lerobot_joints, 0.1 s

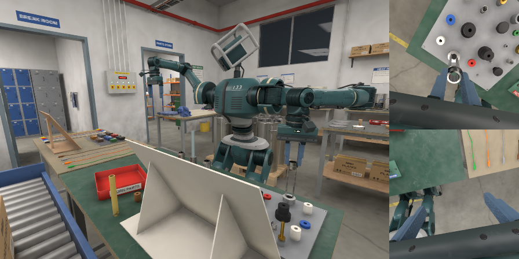R joints 24 131 -11 111 130 -92 9, 285 -436 363, 0 0 -100, 0 -100 0, 110. L joints 97 91 -95 119 -89 91 -129, 340 415 160, 0 -1 -100, 39 -92 1, 25. Torso joints 372. Base. Camera 984 591 395, -70 -68 -20, -70 72 -2
{"right_j1.pos": 24.0, "right_j2.pos": 130.6, "right_j3.pos": -11.5, "right_j4.pos": 111.0, "right_j5.pos": 130.4, "right_j6.pos": -91.8, "right_j7.pos": 8.7, "right_grip.pos": 100, "left_j1.pos": 96.7, "left_j2.pos": 90.8, "left_j3.pos": -94.8, "left_j4.pos": 118.9, "left_j5.pos": -89.0, "left_j6.pos": 91.4, "left_j7.pos": -128.8, "left_grip.pos": 23, "t1.pos": 372.0, "forward.pos": 0.0, "left.pos": 0.0, "turn_left.pos": 0.0}

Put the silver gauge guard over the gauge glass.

{"right_j1.pos": 24.0, "right_j2.pos": 130.5, "right_j3.pos": -11.5, "right_j4.pos": 110.9, "right_j5.pos": 130.4, "right_j6.pos": -91.8, "right_j7.pos": 8.7, "right_grip.pos": 100, "left_j1.pos": 98.9, "left_j2.pos": 86.9, "left_j3.pos": -91.3, "left_j4.pos": 121.2, "left_j5.pos": -85.5, "left_j6.pos": 96.0, "left_j7.pos": -114.1, "left_grip.pos": 13, "t1.pos": 372.1, "forward.pos": 0.0, "left.pos": 0.1, "turn_left.pos": 0.0}
